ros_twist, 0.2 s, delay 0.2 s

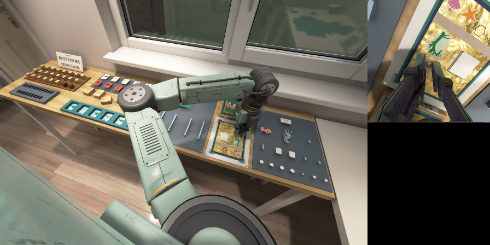R 664 6 28, 0 0 -100, -62 78 0, 9. Base. Camera 224 36 545, 56 30 -77, 46 -89 0

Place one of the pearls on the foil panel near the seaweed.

twist: {linear: {x: -0.002, y: 0.000, z: -0.008}, angular: {x: 0.00, y: 0.00, z: 0.00}}
gripper: {position: 0.007}
cmd_vel: {linear: {x: 0.000, y: 0.000}, angular: {z: 0.00}}
